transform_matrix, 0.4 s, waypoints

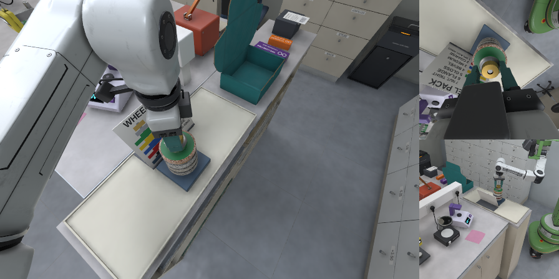R 695 310 190, 0 0 -100, -96 -29 0, 47. Base. Head 8 60. Camera 508 204 520, 49 7 -87, 14 -99 0
matrix: 0.294 -0.956 0.000 0.695 -0.956 -0.294 -0.003 0.310 0.003 0.001 -1.000 0.190; gripper: 0.047
base: 0.000 0.000 0.000
head: 0.140 1.048

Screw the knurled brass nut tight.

matrix: 0.956 -0.294 -0.001 0.694 -0.294 -0.956 0.005 0.310 -0.002 -0.004 -1.000 0.189
